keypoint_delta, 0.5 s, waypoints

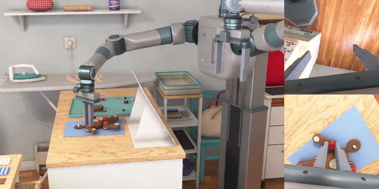R -268 690 1808, 0 100 -1, -77 0 64, 21. L 321 339 1390, 0 100 0, 48 0 -87, 128. Base. Camera 736, 0 29 96, 100 1 0

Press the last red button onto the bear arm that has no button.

R500495500485500514517500488 L499500500501499500501500500 B500500500
